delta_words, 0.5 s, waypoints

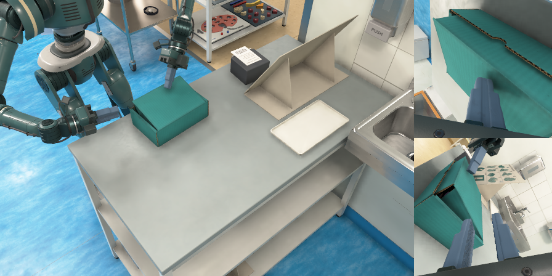R -310 885 935, 86 9 50, 24 -94 -24, 24. L -147 903 1096, -26 71 -66, 55 67 50, 0. Base. Camera 1888, 0 73 68, 100 1 0

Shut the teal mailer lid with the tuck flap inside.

R right 2 tipaway 0 L left 5 down 37 away 6 tipnear 1 ccw 2 tipright 1 open 1 B499499500
